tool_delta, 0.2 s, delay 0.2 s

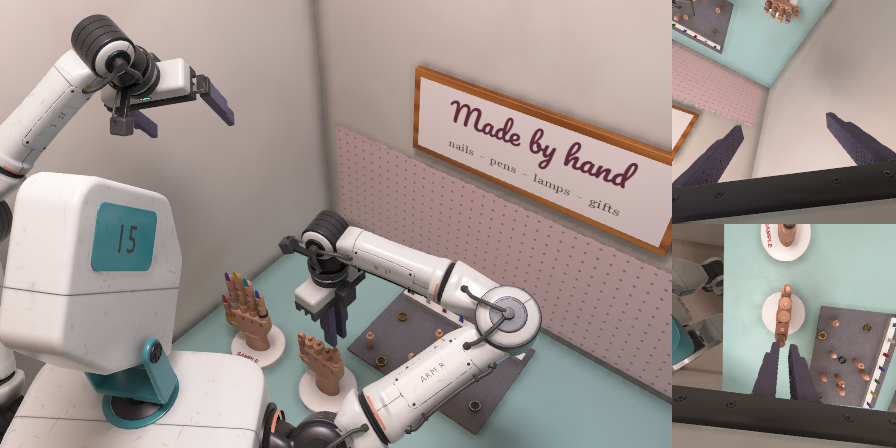R -55 911 681, 0 100 0, 68 0 74, 14. L -280 551 862, 15 82 55, -99 15 4, 128. Base. Camera 1930, -4 68 73, 100 6 0

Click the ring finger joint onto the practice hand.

R518566524500500548515 L500500500 B500500500
